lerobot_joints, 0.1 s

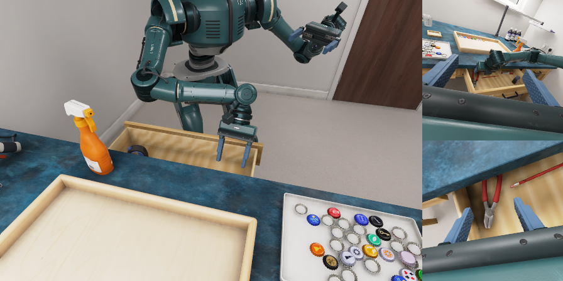R joints 65 35 -78 94 -141 98 106, 541 -238 110, 33 -42 -85, -78 -62 0, 70. L joints 29 41 -11 120 -75 56 -27, 444 109 385, 30 -95 -7, -94 -31 11, 110. Torso joints 315. Camera 973 -559 643, -66 38 -64, 50 87 0
{"right_j1.pos": 64.7, "right_j2.pos": 35.0, "right_j3.pos": -77.8, "right_j4.pos": 93.7, "right_j5.pos": -141.5, "right_j6.pos": 98.4, "right_j7.pos": 106.1, "right_grip.pos": 64, "left_j1.pos": 28.9, "left_j2.pos": 41.2, "left_j3.pos": -10.6, "left_j4.pos": 119.8, "left_j5.pos": -74.6, "left_j6.pos": 55.6, "left_j7.pos": -26.7, "left_grip.pos": 100, "t1.pos": 314.6}

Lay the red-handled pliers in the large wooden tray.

{"right_j1.pos": 63.9, "right_j2.pos": 35.2, "right_j3.pos": -78.0, "right_j4.pos": 92.8, "right_j5.pos": -142.2, "right_j6.pos": 96.7, "right_j7.pos": 105.7, "right_grip.pos": 64, "left_j1.pos": 29.0, "left_j2.pos": 41.2, "left_j3.pos": -10.6, "left_j4.pos": 119.7, "left_j5.pos": -74.6, "left_j6.pos": 55.6, "left_j7.pos": -26.7, "left_grip.pos": 100, "t1.pos": 314.6}
